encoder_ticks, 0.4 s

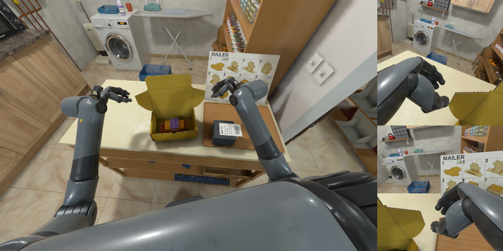R joints 4 26 -1 120 28 -64 58, 599 -254 1039, 33 59 -74, 89 -46 3, 26, tips 17 25 124, 25 68 125, 6 68 125, -15 69 121. L joints 14 19 -4 109 32 -61 53, 652 186 1044, 27 -71 -65, -94 -35 -1, 26, tips 16 -25 124, 25 -68 125, 6 -68 124, -15 -69 121. Torso joints 734. Base. Head -12 55. Camera 121 -15 1478, 56 -12 -82, -21 -98 0
2091,2345,2032,3413,2361,1319,2710,26,17,25,124,25,68,125,6,68,125,-15,69,121,2211,2267,2005,3285,2417,1351,2656,26,16,-25,124,25,-68,125,6,-68,124,-15,-69,121,734,0,0,2048,1912,2673

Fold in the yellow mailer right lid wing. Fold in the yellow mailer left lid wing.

2082,2287,2043,3402,2332,1366,2760,26,17,25,124,25,68,125,6,68,125,-15,69,121,2211,2267,2005,3285,2417,1351,2656,27,16,-25,124,25,-68,125,6,-68,124,-15,-69,121,734,0,0,2048,1910,2672
